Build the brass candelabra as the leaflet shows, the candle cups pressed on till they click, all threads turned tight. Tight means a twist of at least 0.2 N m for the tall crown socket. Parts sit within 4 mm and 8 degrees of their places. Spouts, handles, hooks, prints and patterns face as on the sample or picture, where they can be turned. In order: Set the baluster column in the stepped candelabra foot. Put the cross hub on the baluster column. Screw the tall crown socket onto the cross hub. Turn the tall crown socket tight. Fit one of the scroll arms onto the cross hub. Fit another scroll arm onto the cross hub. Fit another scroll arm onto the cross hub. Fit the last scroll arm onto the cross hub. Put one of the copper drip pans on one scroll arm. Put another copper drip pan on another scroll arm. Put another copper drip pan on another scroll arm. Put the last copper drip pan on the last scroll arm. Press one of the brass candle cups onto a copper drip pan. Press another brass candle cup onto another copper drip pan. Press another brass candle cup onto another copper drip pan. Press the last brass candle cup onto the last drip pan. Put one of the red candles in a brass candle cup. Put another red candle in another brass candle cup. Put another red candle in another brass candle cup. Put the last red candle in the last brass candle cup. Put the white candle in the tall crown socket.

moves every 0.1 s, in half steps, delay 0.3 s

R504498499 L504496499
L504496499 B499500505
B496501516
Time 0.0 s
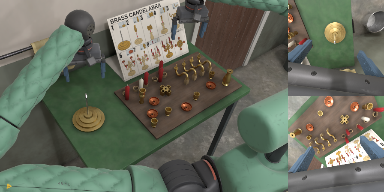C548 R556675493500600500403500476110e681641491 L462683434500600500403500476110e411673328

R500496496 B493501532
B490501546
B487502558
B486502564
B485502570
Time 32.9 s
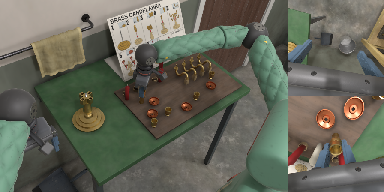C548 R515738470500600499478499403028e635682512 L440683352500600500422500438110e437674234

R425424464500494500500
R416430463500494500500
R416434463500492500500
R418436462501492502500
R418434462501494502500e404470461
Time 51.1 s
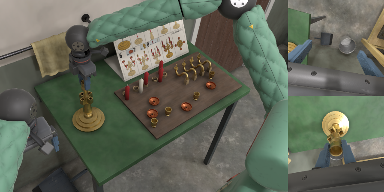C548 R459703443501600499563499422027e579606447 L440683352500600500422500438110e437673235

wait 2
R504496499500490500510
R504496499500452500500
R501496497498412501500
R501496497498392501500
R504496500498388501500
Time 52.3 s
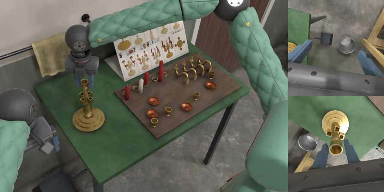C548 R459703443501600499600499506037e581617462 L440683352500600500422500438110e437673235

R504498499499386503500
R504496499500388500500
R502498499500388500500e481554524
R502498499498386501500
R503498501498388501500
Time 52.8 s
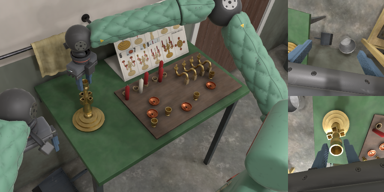C548 R459702443501600499544500590037e581630473 L440683352500600500422500438110e437673235

R504498500498388501500e484548519
R504498499498388501500
R504496499498388501500
R502498499498388501500
R502498499498386501500e482542509
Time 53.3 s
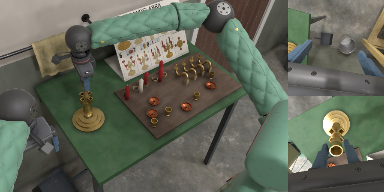C548 R459703443501600500445501584037e580642480 L440683352500600500422500438110e437673235

R502498499500388500500
R502496499501388502500
R504496499498388501500
R504498500498386501500e483540506
R503498501498386501500
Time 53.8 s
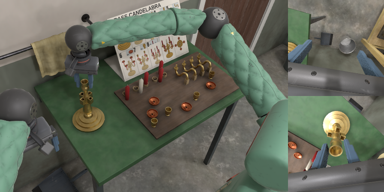C548 R459703443501600500400501505037e578652485 L440683352500600500422500438110e437673235

R502496499498386501500
R504498499500396500487e484534502
R504498500500472500500
R504496499500558500500
R504496499502604499500e493478488
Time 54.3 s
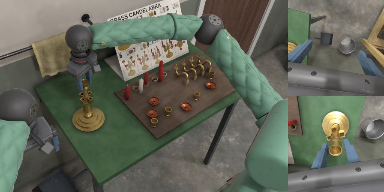C548 R458702443501600499455500411037e576661487 L440683352500600500422500438110e437673235

R504496499502612499500
R504496499502616499500e494470485
R501496497502614499500
R501496497502614499500
R501496497502612499500e493472481
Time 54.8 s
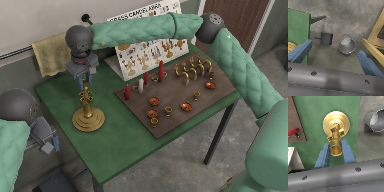C548 R459703443501600500423501436027e577658487 L440683352500600500422500438110e437673235

R502496499502612499500
R501496497502612499500
R501496497502614499500e492466477
R501496497502612499500
R501496497502612499500
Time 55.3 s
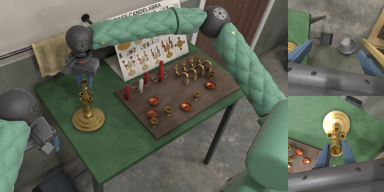C548 R459703443501600500406501534027e579649484 L440683352500600500422500438110e437673235

R501496497502612499500e492466473
R501496497502612499500
R501496497503614501500
R501496497503614501500e491460465
R501496497502612499500
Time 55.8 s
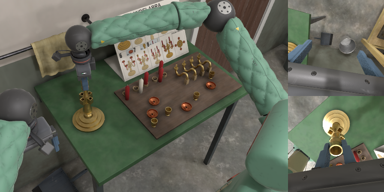C548 R459703443502600499483501599027e580638478 L440683352500600500422500438110e437673235

R501496497502612499500
R501496497502612499500e484460457
R501496497502612499500
R503496497501612497500
R503496497501612497500
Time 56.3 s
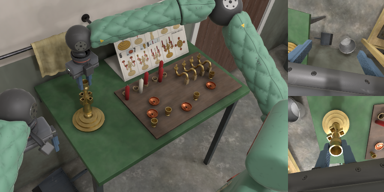C548 R459703443501600499577500564027e581626471 L440683352500600500422500438110e437673235

R501496497502612499500e478462440
R501496497502612499500
R501496497502608499500
R501496497502570499500
R501496497500528500500
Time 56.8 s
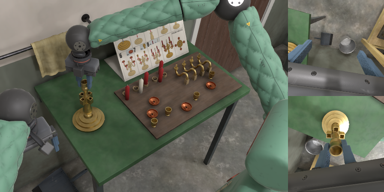C548 R459703443501600499594499466027e581613458 L440683352500600500422500438110e437673235

hold
hold
R504496499500500500500
hold
hold
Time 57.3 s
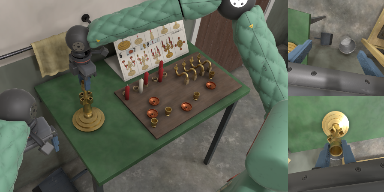C548 R459703443501600499563499423027e579607449 L440683352500600500422500438110e437673235

hold
R504496499500500500500
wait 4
R504496499500452500510
R501496497498404501500
R501496497498388501500
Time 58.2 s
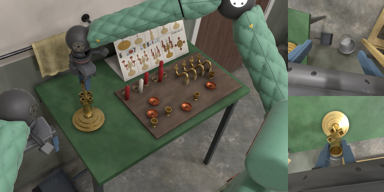C548 R459703443501600499563499422027e580607449 L440683352500600500422500438110e437673235

R502496499498388501500
R504498499498388501500e488558549
R504498499498390501500
R504498499499388503500
R503496501499386503500
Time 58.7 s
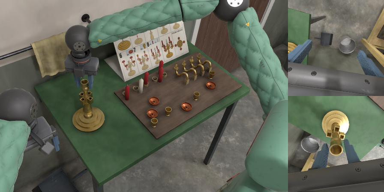C548 R459703443501600499600499498037e581617461 L440683352500600500422500438110e437673235

R503496501500388500500e483558534
R503498501500386500500
R504498499498388501500e484552525
R504498499498386501500
R504496499499388503500
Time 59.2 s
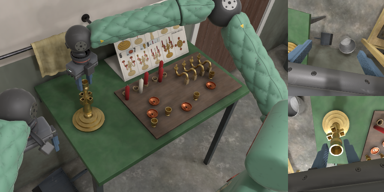C548 R459703443501600500553499585037e581630473 L440683352500600500422500438110e437673235

R502498499499388503500
R503498501498386501500e480548516
R502498499500390500500
R504496499500388500500
R504498499498388501500
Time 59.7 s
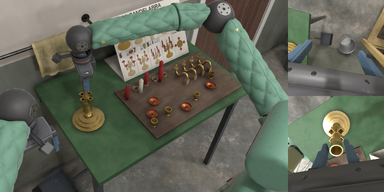C548 R459703443500600499452501588037e580642481 L440683352500600500422500438110e437673235

R503498501498386501500e483544511
R503498501498388501500
R504496499498388501500
R504498499500388500500e482538504
R504496499501390502500
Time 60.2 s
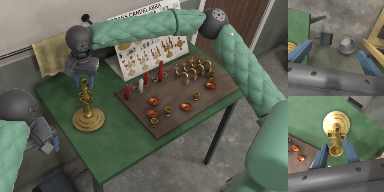C548 R458703443501600499400501502037e578652485 L440683352500600500422500438110e437673235

R502496499499390503500
R503498501498388501500e484534502
R503498501500404500487
R504496499500482500500
R503498497500564500500
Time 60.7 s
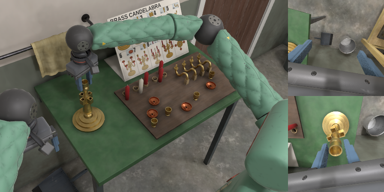C548 R459703443501600499448499415037e577661488 L440683351500600500422500438110e437673235

R504496499502604499500
R504496499502614499500e493478488
R504496499502616499500
R504496499502612499500e494472485
R503496497502614499500
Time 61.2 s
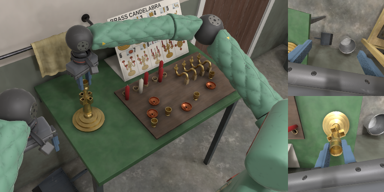C548 R459703443501600499429500430028e577661487 L440683352500600500422500438110e437673235

R503496497500612500500e493468481
R503496497500612500500
R503496497501614497500
R501496497501610497500
R501496497500612500500e492468477
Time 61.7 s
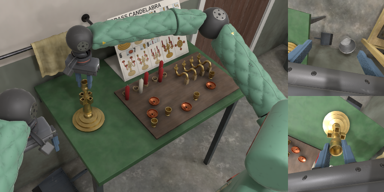C548 R459703443500600499404500527028e579651485 L440683352500600500422500438110e437673235

R501496497500614500500
R501496497502614499500
R501496497502612499500e490464472
R501496497502612499500
R502496499502612499500
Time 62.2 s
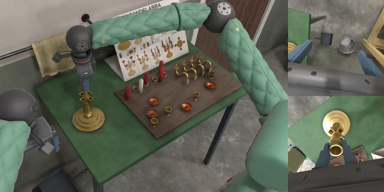C548 R459703443501600499475501597027e580641480 L440683352500600500422500438110e437673235

R502496499502612499500e488462462
R502496499502614499500
R501496497501614497500
R502496499501614497500
R502496499503612497500e481458449
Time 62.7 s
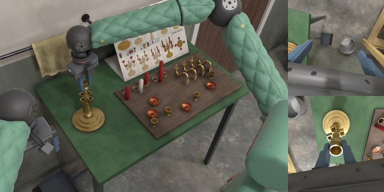C548 R459703443501600499563501578027e581630473 L440683352500600500422500438110e437673235

R502496499503612497500
R502496499499476503500
hold
hold
hold
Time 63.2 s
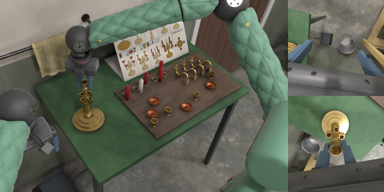C548 R459703443502600499599498485028e580617462 L440683351500600500422500438110e437673235

hold
R503496501502498499490
hold
hold
hold
